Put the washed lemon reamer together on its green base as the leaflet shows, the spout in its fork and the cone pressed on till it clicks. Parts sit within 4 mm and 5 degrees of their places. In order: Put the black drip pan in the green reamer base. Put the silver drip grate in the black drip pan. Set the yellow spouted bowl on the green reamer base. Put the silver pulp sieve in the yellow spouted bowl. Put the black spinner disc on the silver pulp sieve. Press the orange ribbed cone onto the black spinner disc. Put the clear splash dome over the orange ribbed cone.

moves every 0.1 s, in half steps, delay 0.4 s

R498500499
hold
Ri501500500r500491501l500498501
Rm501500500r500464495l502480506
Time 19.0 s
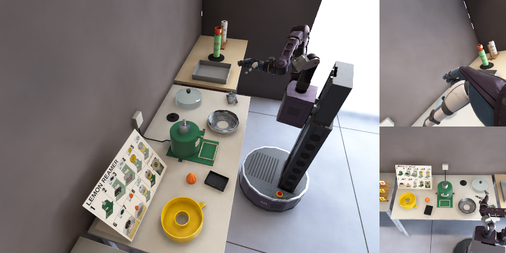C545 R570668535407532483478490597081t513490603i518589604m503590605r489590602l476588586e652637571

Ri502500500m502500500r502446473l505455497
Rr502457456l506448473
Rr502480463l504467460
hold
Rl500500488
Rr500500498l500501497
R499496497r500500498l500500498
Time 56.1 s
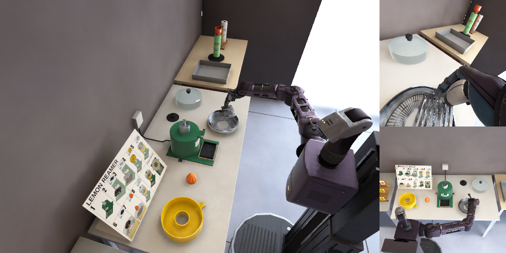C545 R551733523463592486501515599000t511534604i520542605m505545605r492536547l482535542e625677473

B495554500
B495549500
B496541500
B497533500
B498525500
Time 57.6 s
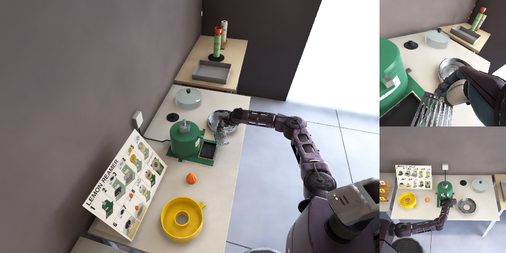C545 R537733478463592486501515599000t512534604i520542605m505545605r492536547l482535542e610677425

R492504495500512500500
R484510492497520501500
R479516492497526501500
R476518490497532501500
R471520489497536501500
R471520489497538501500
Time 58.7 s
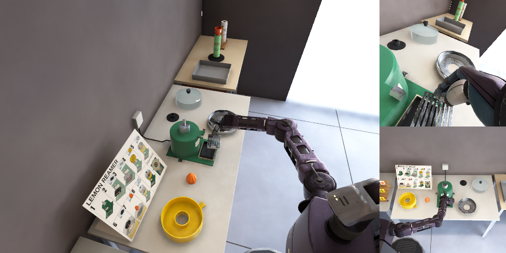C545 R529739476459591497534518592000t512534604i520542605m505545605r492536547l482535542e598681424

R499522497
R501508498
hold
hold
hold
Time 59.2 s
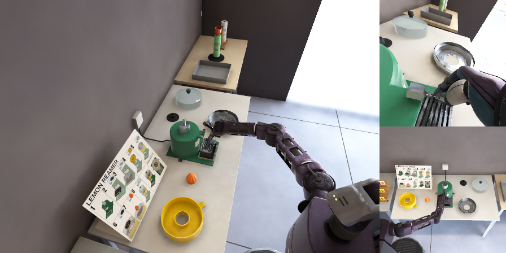C545 R525747475459591503550519585000t512534604i520542605m505545605r492536547l482535542e590686422

hold
hold
R501494498
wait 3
R504496498503494502500
R505496496506490506500
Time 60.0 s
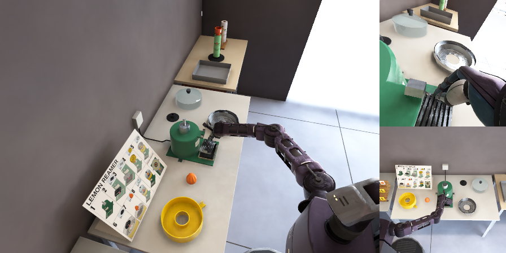C545 R525748475459591503549519585000t512534604i520542605m505545605r492536547l482535542e590686422

R506496494506488506500
R504496493506488506500
R503496495
hold
hold
hold
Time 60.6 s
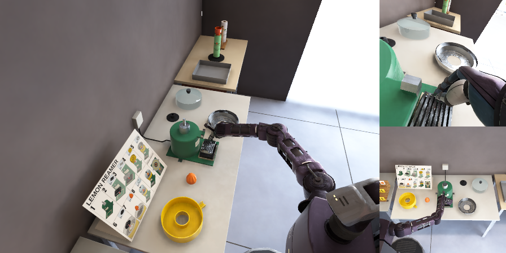C545 R526747475456590504543517588000t512534604i520542605m505545605r492536547l482535542e595685423

R500504496504498500500
R500512493507498500500
R502524494507500497500
R500530496
R501526498500500500500
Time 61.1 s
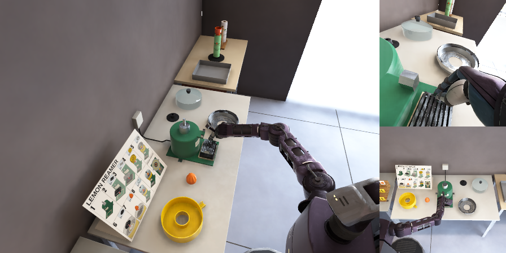C545 R526748474455589505541516590000t512534604i520542605m505545605r492536547l482535542e595685423

R500514500498500503500
hold
hold
hold
Rt506524489i497488495m499488494
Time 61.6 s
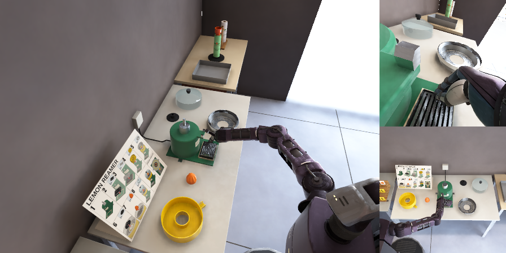C545 R526754474456589507541514590000t512534604i520542605m505545605r492536547l482535542e594688422

Rt499500500i500499500m500499500
Rt500498500i499502500m500502500
Rt500497499i498505500m499504499
Rt501492499i499511499m500511499r500500501l500500501
Rt501491499i500515499m499509500r500497503l500498504
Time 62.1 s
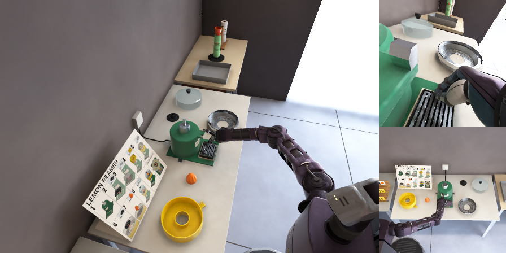C545 R526754474455589506541514590000t512533605i522542606m507545605r492536547l482535542e594688422

Rt501494500i500514499m500505501r500498505l500499503
Ri500505500r500499503l501498505
R501490498i500499500r500500502
R501474498r500501503l501499503e504482505
R508454495t500501500r500500504
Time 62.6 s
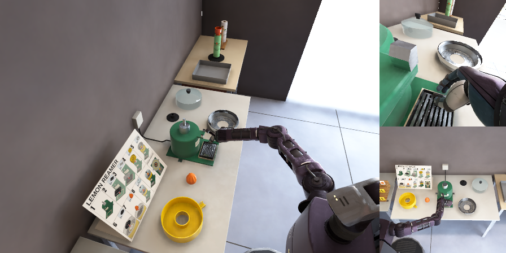C545 R526754474455589506541514590020t512523604i520556605m505555605r492533550l482534545e594688422

R520440491l500500501
R534444488l500500501
R536456487
R528474489
R516488493
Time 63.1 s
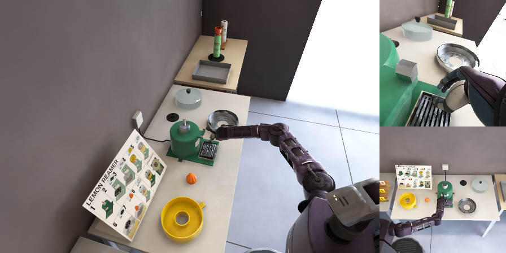C545 R528745473455589506541514590018t513524604i520555605m506555605r492534555l482532549e598684424

hold
hold
hold
hold
hold
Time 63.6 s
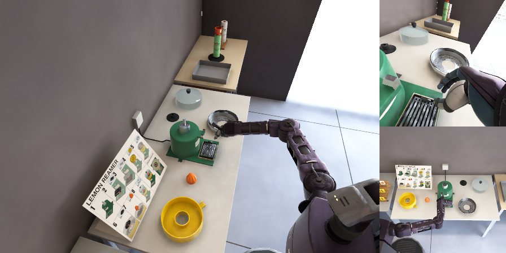C545 R533740472455589506541514590018t513524604i520555605m506555605r492534555l482532550e605680424

R498500499
hold
R499500497
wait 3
R493498481500494500500t500487500i500512500m500513500
R484496462502488501500t500475500i500524500m500524500
R474496436502478504500t500468499i500532499m500532500
R467496418501472506500
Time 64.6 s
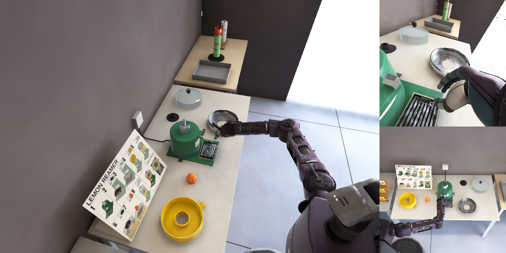C545 R533741472455589506541514590018t513524604i520555605m506555605r492534555l482532550e605681424

R460496402501466506500
R456494394503462507500
R453494390503462507500t500498500
R454494393503462507500e488502500
R455496391501462506500e481502500
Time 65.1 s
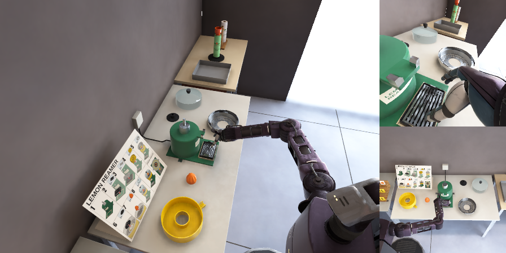C545 R526740456452588499523514596081t513491604i520589604m506588606r492534555l482532550e607681424

R453496390500460507500
R454496393500462507500
R454494393503462507500
R454494393503462507500
R454496393503462507500
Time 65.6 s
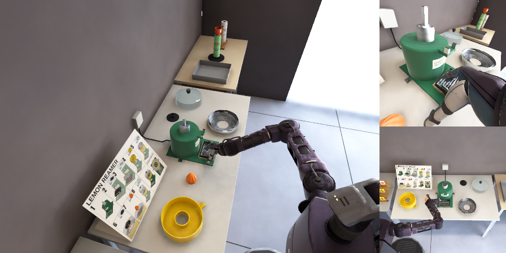C545 R516739431450586486493512599081t513489603i520589604m506589606r492534555l482532550e603682424

R454494393503462507500e453514492
R453494390502462508500e445510489
R453494390502462508500
R454496393501462506500
R454496393501462506500
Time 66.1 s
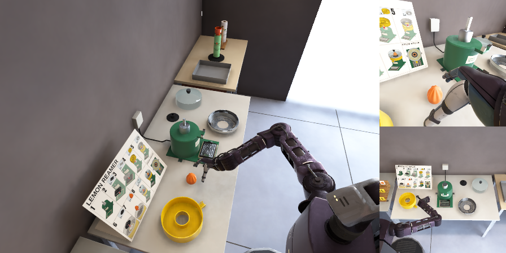C545 R504738405453583472461508592081t513489603i520589604m506589606r492534555l482532550e593687423

R454494393503462507500
R456496397503464507500e437512472
R460500409503468507500e442506473
R475518439501480506500
R489530469501490503500
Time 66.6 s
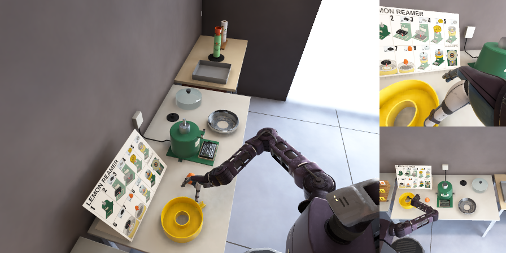C545 R491737375460582458430503572081t513489603i520589604m506589606r492534555l482532550e578691418

R499526490
hold
hold
hold
R501514498
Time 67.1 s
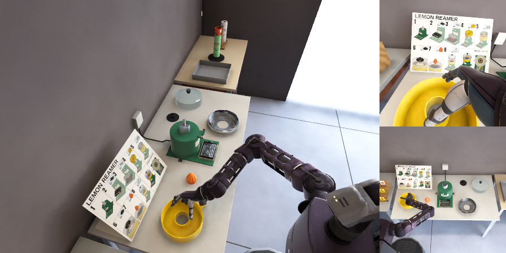C545 R486741362465581453420500560081t513489603i520589604m506589606r492534555l482532550e570694413

R501530498
R502546497
R501552498
R502552497
R501546498
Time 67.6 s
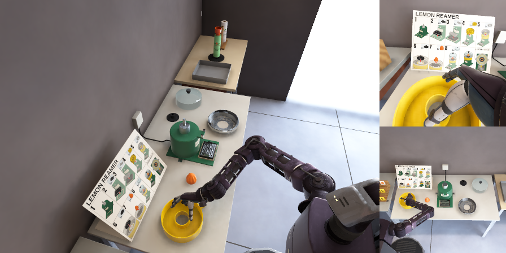C545 R486744362465581453420500560081t513489603i520589604m506589606r492534555l482532550e570696412

R501536498e498514492
R501524498
R499512497
hold
hold
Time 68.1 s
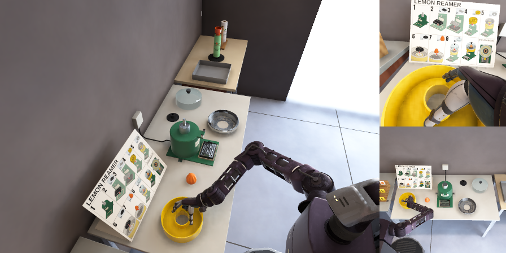C545 R486756362465581453420500560081t513489603i520589604m506589606r492534555l482532550e571703410

Rt500507501i500493501m500495499
hold
R501500498498500499500t500506501i500493501m500495500
Rt500500501i500495500m500494501
Rt500498500i500495500m500494500
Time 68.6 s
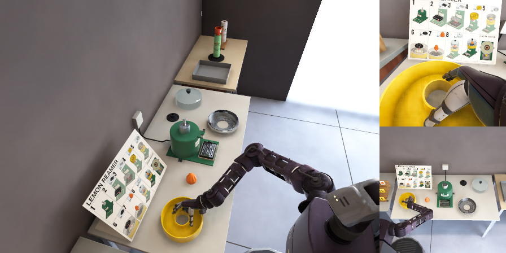C545 R486757362465581453420500560081t513490603i520587605m506588605r492534555l482532550e570703409

Ri500499500m500495500
Ri500502500m500495500
Rm500495500
Rt500506502i500497500m500497500
Rt500519503i500490500m500493499r500500498l500501499
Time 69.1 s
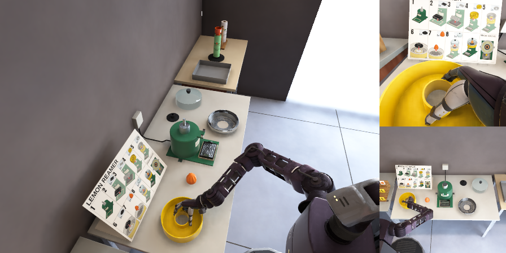C545 R486757362465581452420501560074t513493604i520580605m506579605r492534555l482532550e570703410

Rt501530502i499484500m499488498l500500498
Rt501531501i499486500m499485498r500500497l501500498
R499496497t501529499i499484500m500483498l501500498
R499484497r500500498l501500498
R499468497t502528499r500500498l500500498
